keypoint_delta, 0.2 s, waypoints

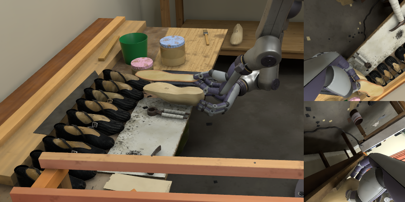R 108 757 1225, -97 -22 -6, -3 36 -93, 35, tips 17 26 136, 25 77 138, 6 79 138, -14 78 134. L 96 631 1157, -89 0 45, 0 -100 0, 0, tips 17 -44 136, 23 -58 137, 6 -59 137, -12 -54 134. Camera 780, -4 52 85, 100 9 0

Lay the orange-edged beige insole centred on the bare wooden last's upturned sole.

R500500500499501496500498504t499501500i500499500m500499499r500500500 L510500541500500498500500498t501489496i499506497m500503498r500500500
